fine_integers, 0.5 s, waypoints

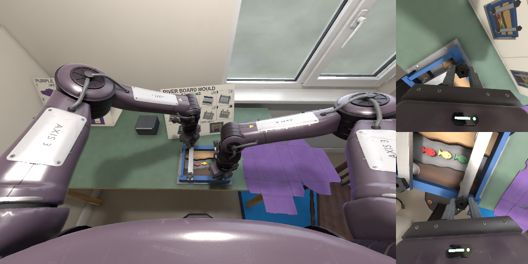R 345 -103 84, 0 0 -100, 37 -93 0, 31. L 516 37 85, 0 0 -100, 81 -58 0, 31. Base. Head 0 52. Camera 130 -1 692, 61 0 -79, 0 -100 0
34510,-10348,8436,30837,6000,-55,3065,51624,3676,8463,27936,14357,72,3078,0,0,0,6,9095

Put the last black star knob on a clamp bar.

34535,-10362,8276,29342,-11011,-62,1769,51839,3535,8273,31309,-3011,61,1806,-9,-27,-2,8,9091
